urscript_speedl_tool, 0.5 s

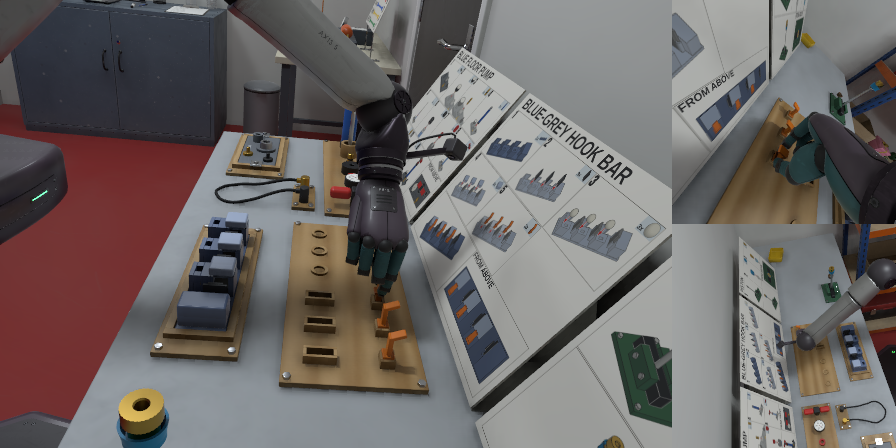R 102 387 576, 0 100 0, 3 0 -100, 1, tips 15 35 124, 16 57 125, 6 44 70, -10 40 62, -21 40 56. Camera 424, 5 47 88, 99 -10 0

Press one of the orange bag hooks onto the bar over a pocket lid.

speedl(in_tool([-0.136, -0.079, -0.078, -0.15, -0.18, 0.00]), a=5)
rq_move(255)
set_thumb([0.000, 0.000, 0.000])
set_index([0.000, 0.000, 0.000])
set_middle([0.000, 0.000, -0.006])
set_ring([0.000, 0.000, -0.006])
set_little([-0.002, 0.001, -0.004])
